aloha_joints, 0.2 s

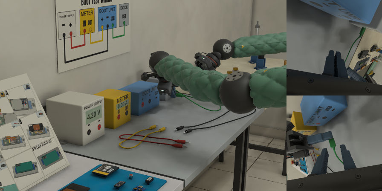R joints 37 76 -46 106 -87 38 -135, 782 -479 865, 59 49 -64, -21 -67 -71, 30. L joints 72 -11 -76 49 -83 62 -142, 844 -443 832, -15 -66 -74, -15 -73 67, 3. Torso joints 610. Base. Camera 587 1404 1349, 19 -94 -27, -98 -20 1
[1.252, -0.192, -1.329, 0.858, -1.441, 1.078, -2.487, 0.03, 0.650, 1.323, -0.795, 1.855, -1.514, 0.657, -2.351, 0.27, 0.610, 0.000, 0.000, 0.000]

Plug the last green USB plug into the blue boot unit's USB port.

[1.240, -0.231, -1.286, 0.777, -1.387, 1.118, -2.633, 0.00, 0.655, 1.302, -0.800, 1.846, -1.540, 0.658, -2.338, 0.27, 0.611, 0.000, 0.000, 0.000]
